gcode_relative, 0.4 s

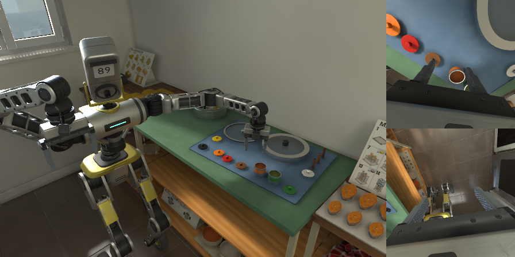R 386 -254 1202, 0 0 -100, 0 -100 0, 110. L 467 500 925, -1 1 -100, 85 52 -1, 72. Base. Camera 1099 -385 1641, -68 55 -49, 64 76 -4

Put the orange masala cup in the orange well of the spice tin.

T2 G91 G1 X50.6 Y-22.8 Z-17.1 A-0.6 B-0.5 C0.2 S71.9
